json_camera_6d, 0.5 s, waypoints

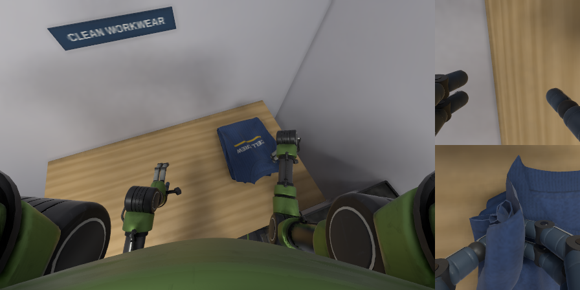R 319 72 912, -14 51 85, -93 24 -29, 12, tips 0 -14 143, 12 15 145, -12 14 145. L -218 128 722, -3 -41 91, 2 91 41, 79, tips 0 49 146, 12 -47 146, -12 -47 147. Base. Head 0 62. Camera 920, 0 -47 -88
{"right": {"position": [0.319, 0.072, 0.912], "rotation": [0.348, 0.828, -0.439, -0.927, 0.235, -0.291], "gripper": 0.012, "thumb": [0.000, -0.014, 0.143], "index": [0.012, 0.015, 0.145], "middle": [-0.012, 0.014, 0.145]}, "left": {"position": [-0.218, 0.128, 0.722], "rotation": [0.999, -0.032, 0.020, 0.021, 0.911, 0.411], "gripper": 0.079, "thumb": [0.000, 0.049, 0.146], "index": [0.012, -0.047, 0.146], "middle": [-0.012, -0.047, 0.147]}, "base": [0.000, 0.000, 0.000], "head": [0.000, 1.083]}

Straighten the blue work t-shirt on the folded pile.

{"right": {"position": [0.315, 0.072, 0.910], "rotation": [0.348, 0.828, -0.439, -0.927, 0.235, -0.291], "gripper": 0.000, "thumb": [0.000, 0.010, 0.131], "index": [0.012, -0.006, 0.137], "middle": [-0.012, -0.007, 0.137]}, "left": {"position": [-0.218, 0.128, 0.723], "rotation": [0.999, -0.043, 0.018, 0.032, 0.911, 0.412], "gripper": 0.078, "thumb": [0.000, 0.048, 0.146], "index": [0.012, -0.047, 0.146], "middle": [-0.012, -0.047, 0.147]}, "base": [0.000, 0.000, 0.001], "head": [-0.001, 1.083]}
